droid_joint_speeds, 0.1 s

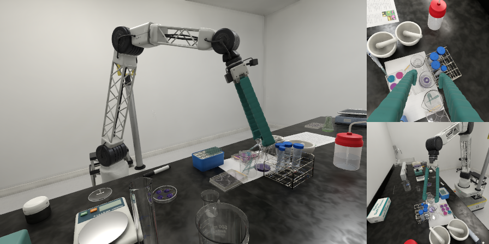R joints -32 20 86 7 56 -30, 821 523 147, 21 26 -94, 85 -53 5, 73. Torso joints 163. Camera 1257 -84 372, -86 47 -20, 49 87 -8

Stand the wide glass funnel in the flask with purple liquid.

[0.00, -0.03, -0.30, -0.03, 0.33, 0.05, 0.61, 0.000]
